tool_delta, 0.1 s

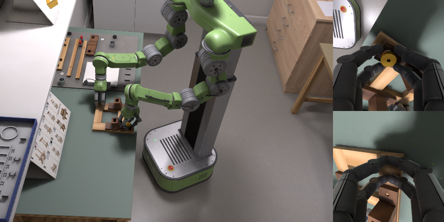R -216 1546 1352, 0 91 -41, 0 41 91, 0, tips 18 -8 145, 18 5 145, -18 6 144, -18 -7 146. L -53 1526 1206, -9 100 0, -82 -7 -56, 17, tips 18 17 146, 18 -17 147, -18 -17 147, -18 17 147. Base. Camera 1579, 7 76 65, 100 -10 0

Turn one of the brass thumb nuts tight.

R499501503500500500501t500502499i500502500m500501500r500503499 L500499501501500444499t500501500i500500500m500499500r500500500 B500500500
